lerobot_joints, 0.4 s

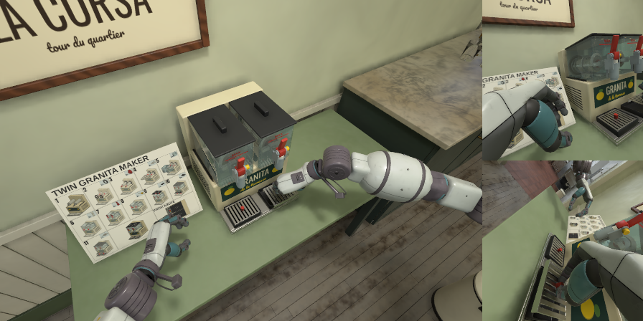R joints 61 53 -46 113 61 -50 -39, 705 -180 100, 45 -7 -89, 24 97 4, 0, tips 20 43 153, 24 70 155, 9 56 79. L joints 80 69 -78 114 22 -15 79, 708 210 137, 25 -52 -82, -91 16 -38, 36, tips 22 -29 154, 34 -86 154, 9 -86 155. Torso joints 433. Base. Camera 323 198 869, 58 -31 -75, -50 -87 -2
{"right_j1.pos": 61.4, "right_j2.pos": 52.7, "right_j3.pos": -45.9, "right_j4.pos": 112.8, "right_j5.pos": 60.9, "right_j6.pos": -49.9, "right_j7.pos": -39.5, "right_grip.pos": 0, "right_thumb_x.pos": 20.3, "right_thumb_y.pos": 42.5, "right_thumb_z.pos": 153.4, "right_index_x.pos": 24.2, "right_index_y.pos": 70.3, "right_index_z.pos": 155.3, "right_middle_x.pos": 8.7, "right_middle_y.pos": 55.5, "right_middle_z.pos": 78.8, "left_j1.pos": 79.8, "left_j2.pos": 69.0, "left_j3.pos": -77.5, "left_j4.pos": 113.9, "left_j5.pos": 21.6, "left_j6.pos": -14.6, "left_j7.pos": 79.5, "left_grip.pos": 31, "left_thumb_x.pos": 21.8, "left_thumb_y.pos": -29.2, "left_thumb_z.pos": 153.5, "left_index_x.pos": 34.1, "left_index_y.pos": -85.6, "left_index_z.pos": 154.3, "left_middle_x.pos": 8.8, "left_middle_y.pos": -86.1, "left_middle_z.pos": 154.6, "t1.pos": 433.3, "forward.pos": 0.0, "left.pos": 0.0, "turn_left.pos": 0.0}

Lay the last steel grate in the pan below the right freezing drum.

{"right_j1.pos": 62.2, "right_j2.pos": 50.8, "right_j3.pos": -46.4, "right_j4.pos": 110.1, "right_j5.pos": 58.1, "right_j6.pos": -48.7, "right_j7.pos": -41.4, "right_grip.pos": 0, "right_thumb_x.pos": 26.3, "right_thumb_y.pos": 62.5, "right_thumb_z.pos": 146.3, "right_index_x.pos": 27.6, "right_index_y.pos": 51.1, "right_index_z.pos": 147.9, "right_middle_x.pos": 8.7, "right_middle_y.pos": 55.3, "right_middle_z.pos": 78.8, "left_j1.pos": 79.8, "left_j2.pos": 69.0, "left_j3.pos": -77.4, "left_j4.pos": 114.0, "left_j5.pos": 21.5, "left_j6.pos": -14.5, "left_j7.pos": 79.5, "left_grip.pos": 31, "left_thumb_x.pos": 21.7, "left_thumb_y.pos": -28.6, "left_thumb_z.pos": 153.6, "left_index_x.pos": 34.1, "left_index_y.pos": -85.6, "left_index_z.pos": 154.3, "left_middle_x.pos": 8.8, "left_middle_y.pos": -85.8, "left_middle_z.pos": 154.5, "t1.pos": 433.4, "forward.pos": 0.0, "left.pos": 0.1, "turn_left.pos": 0.0}
